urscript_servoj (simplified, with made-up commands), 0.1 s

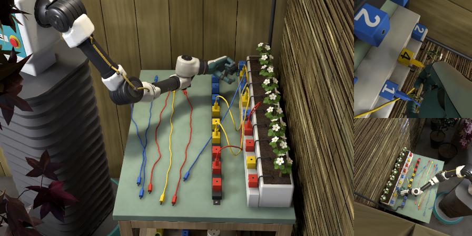R joints 4 29 68 -59 -39 20, 458 -605 128, 0 -96 -28, 100 0 1, 14, tips 16 27 107, 17 68 108, 6 43 69, -10 42 61, -22 41 54. Torso joints 439. Base. Camera -976 -1199 1242, 65 40 -65, 50 -86 -4
servoj([0.0680, 0.5144, 1.1810, -1.0244, -0.6869, 0.3425])
rq_move(218)
set_thumb([0.016, 0.027, 0.107])
set_index([0.017, 0.068, 0.108])
set_middle([0.006, 0.043, 0.069])
set_ring([-0.010, 0.042, 0.061])
set_little([-0.022, 0.041, 0.054])
set_torso([0.439])
set_base([0.000, 0.000, 0.0000])

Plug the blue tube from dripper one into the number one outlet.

servoj([-0.0290, 0.4825, 1.4773, -0.7382, -0.8684, -0.0483])
rq_move(222)
set_thumb([0.017, 0.028, 0.106])
set_index([0.017, 0.066, 0.107])
set_middle([0.006, 0.043, 0.073])
set_ring([-0.010, 0.040, 0.064])
set_little([-0.022, 0.040, 0.057])
set_base([0.000, 0.000, 0.0001])
